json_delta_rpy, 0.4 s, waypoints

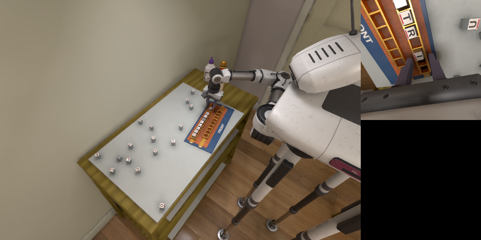R 593 -129 74, 0 0 -100, 99 13 0, 33. Base. Camera 191 680 967, 40 -51 -76, -78 -63 1

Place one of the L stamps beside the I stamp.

{"arm": {"position": {"x": 37.7, "y": -13.8, "z": 11.7}, "rotation": {"roll": 0.0, "pitch": 0.0, "yaw": -27.7}}, "base": {"forward": -0.2, "left": -0.1, "turn_left": 0.0}}
